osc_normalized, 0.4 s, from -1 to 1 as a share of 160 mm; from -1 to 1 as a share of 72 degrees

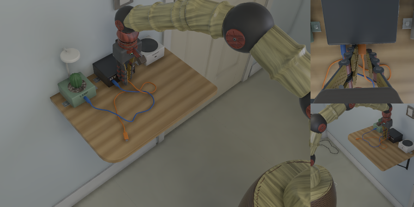R 745 214 43, 11 2 -99, 17 -98 0, 17. Camera -46 592 932, 54 -35 -77, -52 -85 2

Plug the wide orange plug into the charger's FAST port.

[-0.004, 0.000, 0.000, 0.000, 0.002, 0.002, 0.54]
